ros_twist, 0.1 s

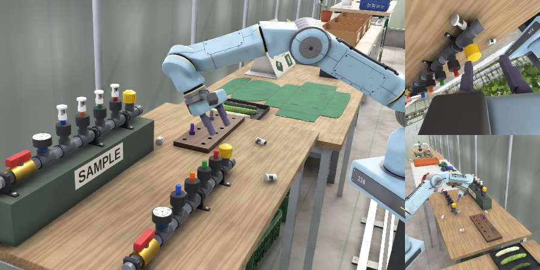R 625 -157 131, -38 34 -86, -90 -35 26, 45. Base. Camera 1078 882 571, -35 -86 -37, -93 36 5

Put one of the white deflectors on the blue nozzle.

twist: {linear: {x: 0.020, y: -0.002, z: -0.055}, angular: {x: 0.78, y: -0.21, z: 1.09}}
gripper: {position: 0.045}
cmd_vel: {linear: {x: 0.000, y: 0.000}, angular: {z: 0.00}}
